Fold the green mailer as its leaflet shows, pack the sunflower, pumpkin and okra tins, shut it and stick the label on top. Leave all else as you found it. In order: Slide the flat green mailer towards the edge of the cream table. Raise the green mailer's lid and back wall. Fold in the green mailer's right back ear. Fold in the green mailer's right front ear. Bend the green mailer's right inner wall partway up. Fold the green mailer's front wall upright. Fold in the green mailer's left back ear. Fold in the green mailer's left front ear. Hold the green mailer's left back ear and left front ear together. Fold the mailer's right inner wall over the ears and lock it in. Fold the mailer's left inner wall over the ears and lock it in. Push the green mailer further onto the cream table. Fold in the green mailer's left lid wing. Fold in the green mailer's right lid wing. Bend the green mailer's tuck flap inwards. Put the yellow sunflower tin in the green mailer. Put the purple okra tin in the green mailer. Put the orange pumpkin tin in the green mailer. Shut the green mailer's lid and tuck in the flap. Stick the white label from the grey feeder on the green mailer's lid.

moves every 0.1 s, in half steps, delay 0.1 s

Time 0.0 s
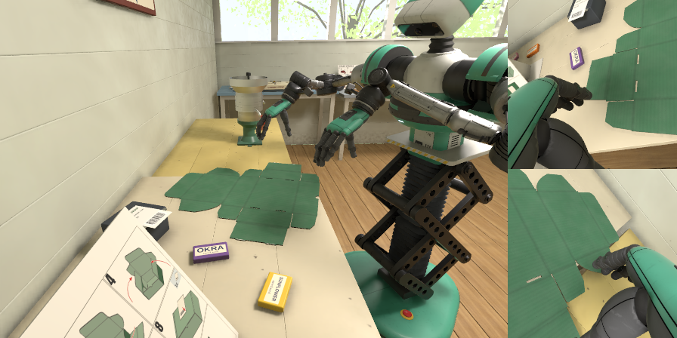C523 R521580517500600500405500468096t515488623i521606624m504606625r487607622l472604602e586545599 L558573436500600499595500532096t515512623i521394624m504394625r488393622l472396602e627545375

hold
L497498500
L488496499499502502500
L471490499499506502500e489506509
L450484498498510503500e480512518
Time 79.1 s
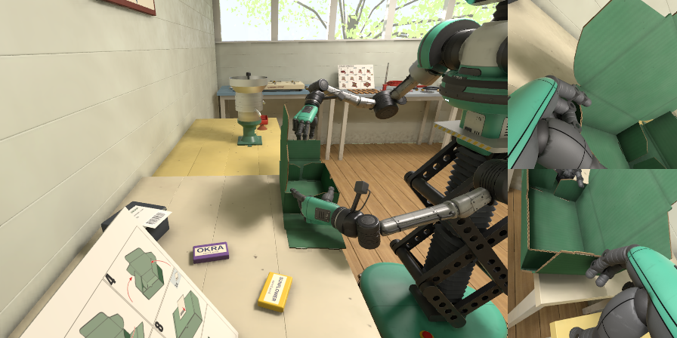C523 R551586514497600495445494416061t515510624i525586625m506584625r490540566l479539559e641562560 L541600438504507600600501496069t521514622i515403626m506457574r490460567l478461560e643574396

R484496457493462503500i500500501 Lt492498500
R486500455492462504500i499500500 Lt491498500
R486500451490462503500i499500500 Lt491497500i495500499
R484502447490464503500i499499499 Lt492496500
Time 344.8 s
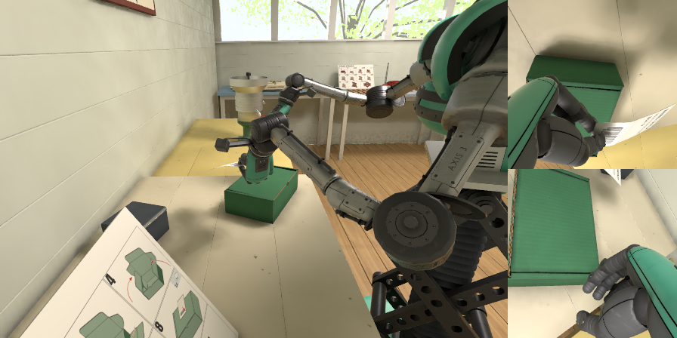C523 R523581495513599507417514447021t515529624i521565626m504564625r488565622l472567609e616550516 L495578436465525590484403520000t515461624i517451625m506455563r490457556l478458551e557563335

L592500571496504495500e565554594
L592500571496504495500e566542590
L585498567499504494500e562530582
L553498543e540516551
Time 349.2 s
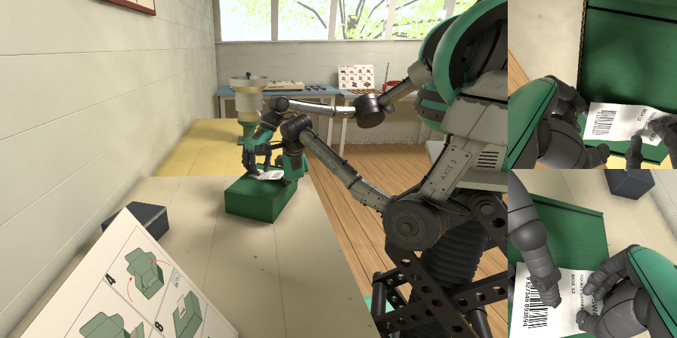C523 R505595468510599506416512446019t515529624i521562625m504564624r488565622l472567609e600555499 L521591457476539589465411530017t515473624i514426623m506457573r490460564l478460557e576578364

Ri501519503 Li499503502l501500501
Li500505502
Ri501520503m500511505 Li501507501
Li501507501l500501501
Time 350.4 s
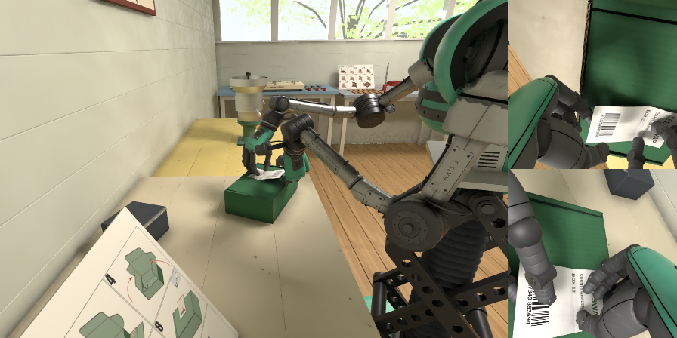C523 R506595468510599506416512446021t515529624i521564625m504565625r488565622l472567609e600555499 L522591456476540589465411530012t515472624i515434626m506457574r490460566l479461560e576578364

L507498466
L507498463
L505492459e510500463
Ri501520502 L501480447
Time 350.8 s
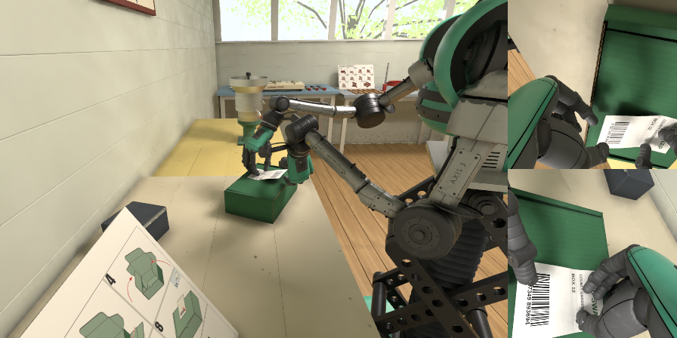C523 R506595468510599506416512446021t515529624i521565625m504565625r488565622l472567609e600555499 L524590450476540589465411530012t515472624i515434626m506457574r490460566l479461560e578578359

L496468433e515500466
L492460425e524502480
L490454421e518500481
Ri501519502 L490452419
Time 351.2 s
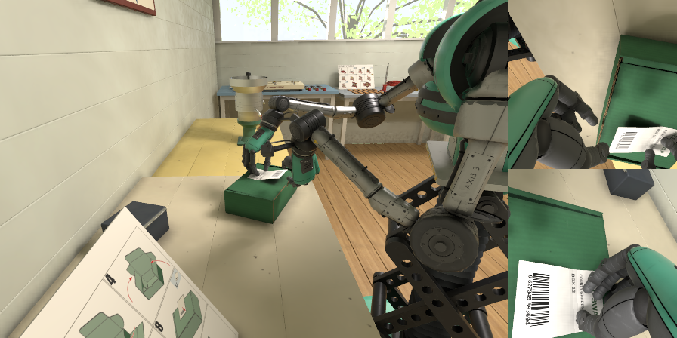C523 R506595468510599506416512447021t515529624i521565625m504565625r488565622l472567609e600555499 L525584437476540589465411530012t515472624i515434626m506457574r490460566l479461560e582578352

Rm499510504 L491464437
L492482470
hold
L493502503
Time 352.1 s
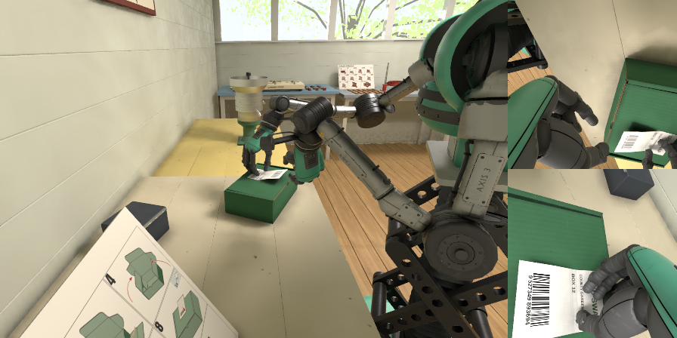C523 R506595468510599506416512447021t515529624i521565626m504565626r488565622l472567609e600555499 L524576424476540589465411530012t515472624i515434626m506457574r490460566l479461560e583578347

Rm500510503 L489506502
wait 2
Ri501518502 L494502501
R504528501t500498501i501520501m500511503r500502500l500502500
R514508495m500512502
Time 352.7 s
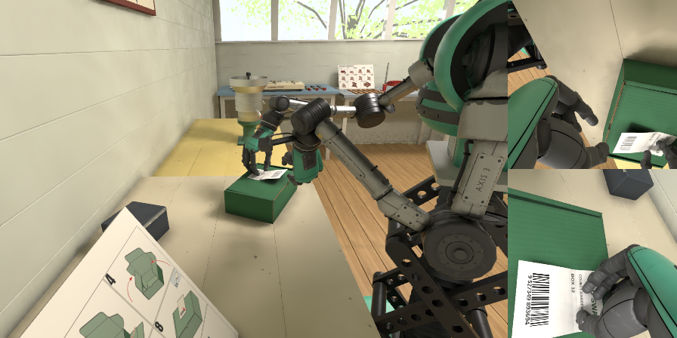C523 R506595468510599506416511447021t515529624i521565626m504565626r488565622l472567609e600555499 L523576424476540589465411530012t515472624i515434626m506457574r490460566l479461560e583578348

R527488487t500498500i501519500
R537484480e520502517
R541490480i500496500m500499500
R531508488501500498500i499486499m500492498
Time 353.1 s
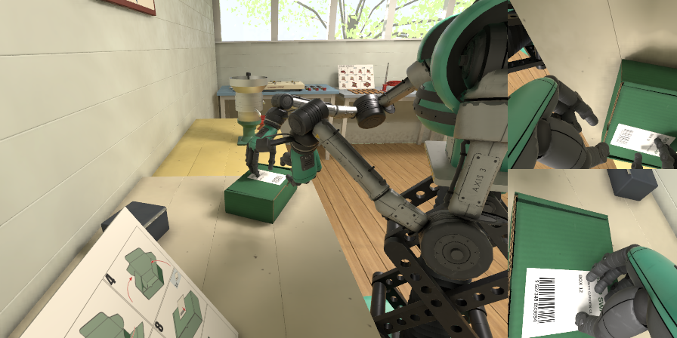C523 R510593466512599507417514447038t515527624i522584627m504577628r488567622l472569609e602555501 L522577424476540589465412530012t515472624i515434626m506457574r490460566l479461560e582578348

R514520495i499484499m500491497
R501528498m500493498
R497528500
R502526504i500498500
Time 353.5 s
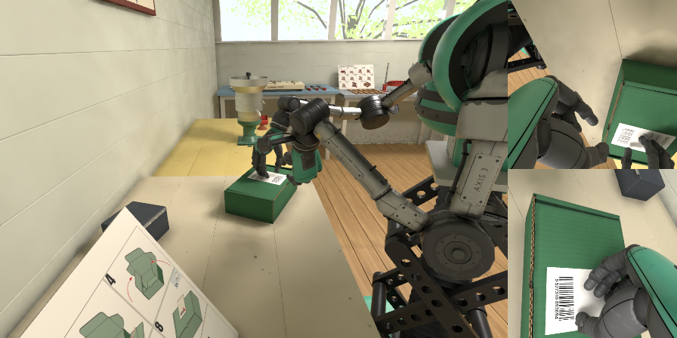C523 R514595464512599507416513447026t515527624i521568625m504568625r488567622l472569609e605557502 L523576424476540589465411530012t515472624i515434626m506457574r490460566l479461560e583578348

hold
R505524506m500502501
R508520506i500502501m500503501
R519500501
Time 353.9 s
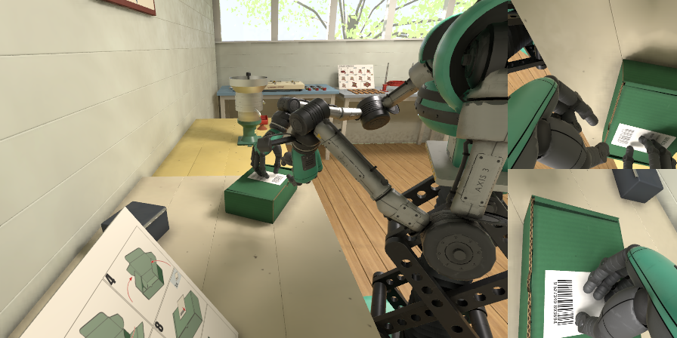C523 R513595463510599506416512447023t515527624i521565625m504564624r488567622l472569609e605557501 L523576424476540589465411530012t515472624i515434626m506457574r490460566l479461560e583578347

R532480493i500503501
R541478485m500502501
R541488480i500499500m500499500
R529508487i500499500m500499500
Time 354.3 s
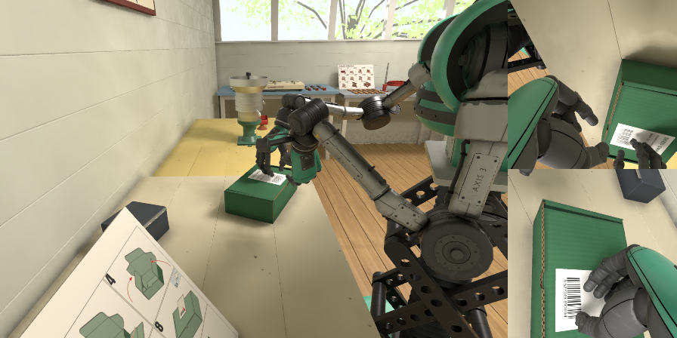C523 R519593462512599507416514447026t515527624i521567626m504568626r488567622l472569609e608558503 L522577424476540589465412530012t515472624i515434626m506457574r490460566l479461560e582578348

R512520494
R501528498
R499528502
R502522501
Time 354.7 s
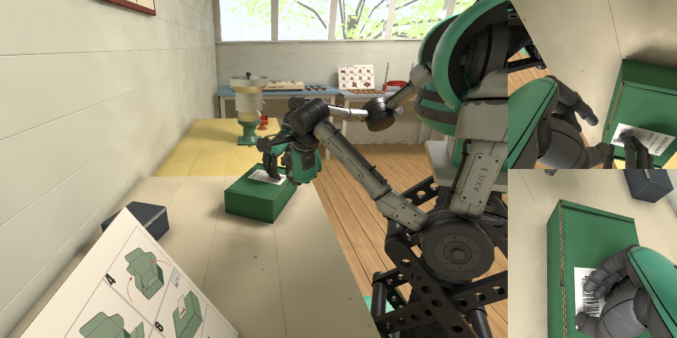C523 R522595460512599507417514447024t515527624i521565625m504566625r488567622l472569609e611559503 L522577424476540589465411530012t515472624i515434626m506457574r490460566l479461560e583578348

R503522502i500503501m500503501
Ri500504501m500504501
Ri500505501
Ri500506502m500505502
Ri500507502m500506502
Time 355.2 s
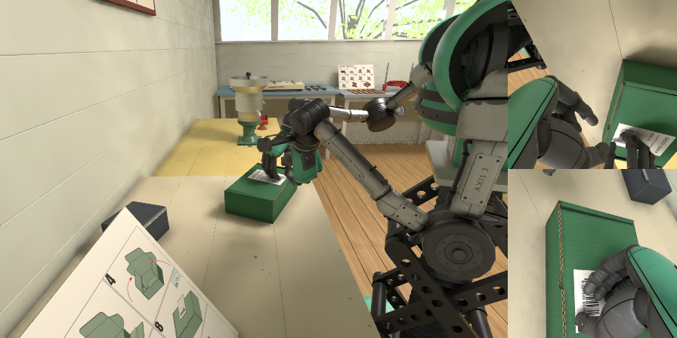C523 R522596459511599506416512447022t515527624i521563624m504564624r488567622l472569609e611560503 L523577424476540589465411530012t515472624i515434626m506457574r490460566l479461560e583578348

Ri500508503m500507503
Ri500509503
R504514505t500497501i501513503m500511503r500504500l500504500 Lt500503500i500497500
R502476504t500491500i501520501m500517502r500509500l500509500 Lt500509500i500492500
R505436506t500486500i501528500m500523501r500514500l500514500 Lt500514500i500487500
R520420520t500483500i500522498m500521499r500515500l500516500 Lt500517500i500484500
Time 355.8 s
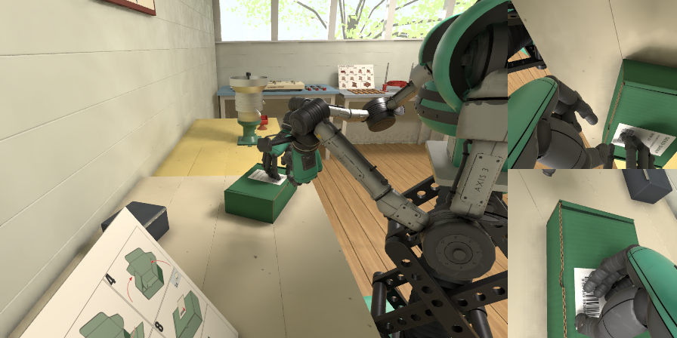C523 R523594460512599507417514447034t515524625i521573626m504573626r488571622l472573610e611559504 L523577424476540589465411530016t515475624i515431626m506457574r490460566l479461560e583578348

R546432538t500482500i499512499r500517500l500515498 Lt500518500i500483500
R569450555t500482500i499509500m500511499r500517500l500513496 Lt500514500i500486500
R579462565t500484500i500509501m500512500r500518499l500512494
R581468569t500485498i500508500m500512500r500511499l500511495
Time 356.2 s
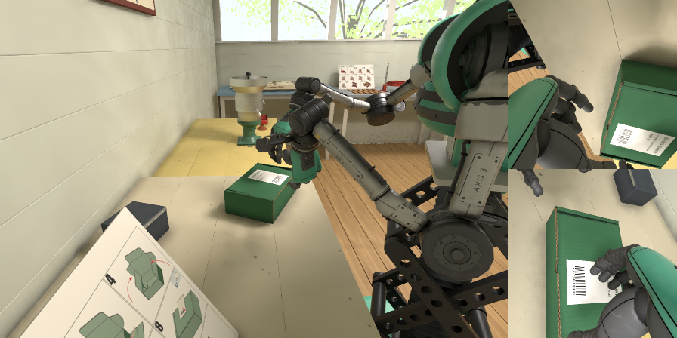C523 R531580467512599507416514447078t515502625i521595625m504594625r488592622l472591609e616555511 L522577424476540589465411530047t515496625i515410626m506457574r490460566l479461560e582578348

R581470569i500505499r500508500
R582468567i500503499r500505500l499506497
R576470562l499505497
R548480540
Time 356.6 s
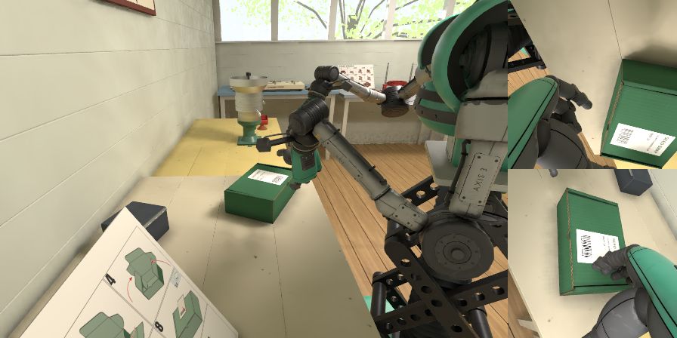C523 R548573481512599507416514447096t515488623i521604625m504606625r488605622l473601604e635550521 L522577424476540589465412530052t515500624i515407626m506457574r490460566l479461560e583578348

R519494514i500501500
R502500501
hold
hold
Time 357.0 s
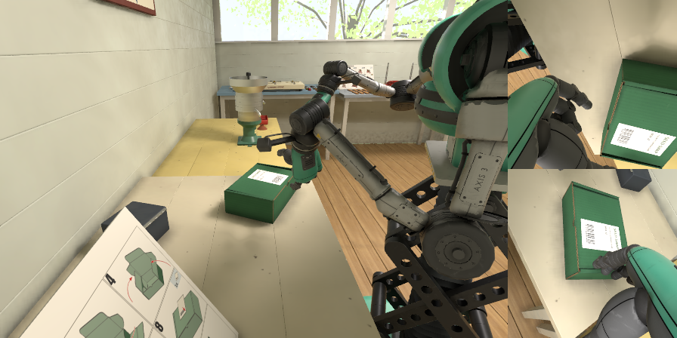C523 R554571486512599507417514447096t515487623i521606624m504606625r488607622l472602604e642546524 L522577424476540589465411530052t515500624i515407626m506457574r490460566l479461560e583578348

hold
L503498500
L506496499
R500500500 L506496499
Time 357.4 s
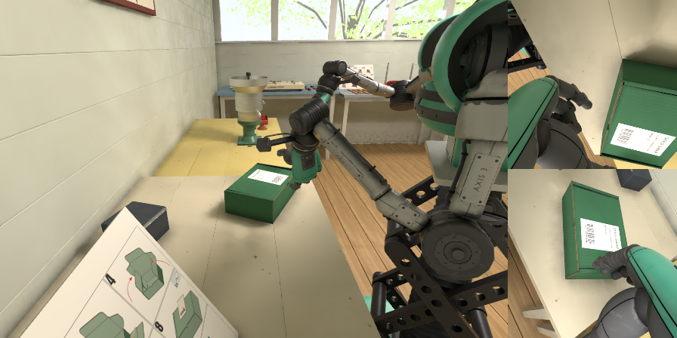C523 R554571486513599507417514447096t515487623i521605624m504606625r488607622l472602604e642546524 L523576424476540589465411530052t515500624i515407626m506457574r490460566l479461560e583578348

hold
R502500501
hold
L500500500
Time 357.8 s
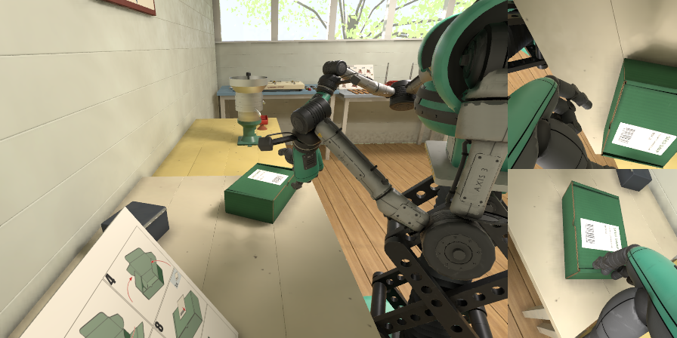C523 R554571486513599507417514447096t515487623i521605624m504606625r488607622l472602604e642546524 L523576424476540589465412530052t515500624i515407626m506457574r490460566l479461560e583578347

hold
hold
hold
hold
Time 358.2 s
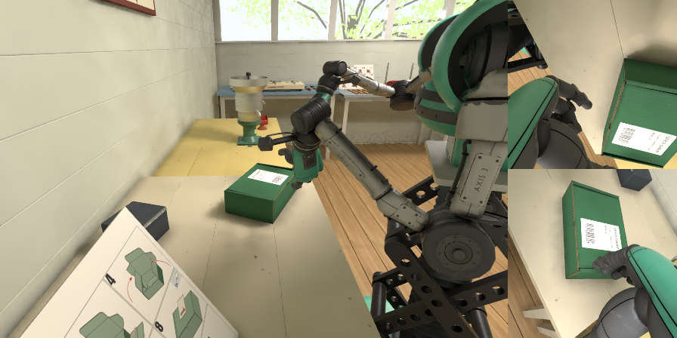C523 R554571486513599507417514447096t515487623i521605624m504606625r488607622l472602604e642546524 L523576424476540589465412530052t515500624i515407626m506457574r490460566l479461560e583578347

hold
hold
hold
hold
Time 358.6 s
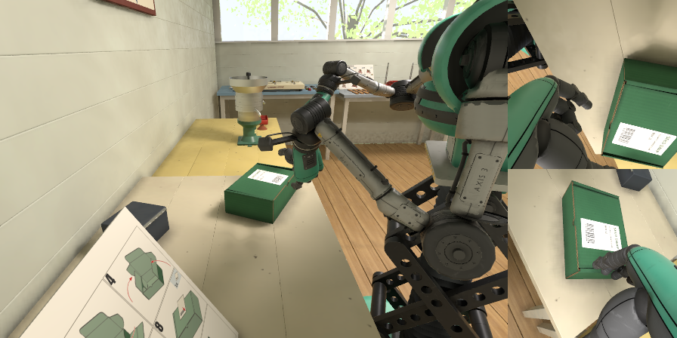C523 R554571486513599507417514447096t515487623i521605624m504606625r488607622l472602604e642546524 L523576424476540589465412530052t515500624i515407626m506457574r490460566l479461560e583578347

done
